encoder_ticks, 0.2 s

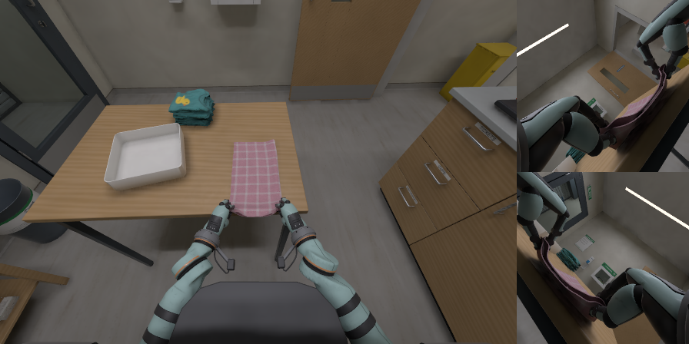R joints -12 12 -32 117 -38 -19 48, 393 -63 859, 69 25 -68, 64 23 74, 0, tips 13 27 104, 18 38 104, 3 36 105. L joints -20 4 -25 118 -11 -12 12, 387 84 860, 71 -21 -68, -65 19 -74, 0, tips 14 -27 104, 18 -39 104, 4 -36 105. Torso joints 280. Base. Head 0 48. Camera 113 0 1400, 60 0 -80, 0 -100 0
1907,2183,1681,3378,1620,1837,2594,0,13,27,104,18,38,104,3,36,105,1825,2088,1765,3395,1918,1909,2187,0,14,-27,104,18,-39,104,4,-36,105,280,0,0,2048,2049,2593

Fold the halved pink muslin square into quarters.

1936,2213,1661,3408,1690,1759,2594,0,17,61,87,14,16,91,5,27,98,1837,2093,1761,3420,1938,1854,2198,0,17,-60,87,14,-16,90,5,-26,98,280,0,0,2048,2049,2593
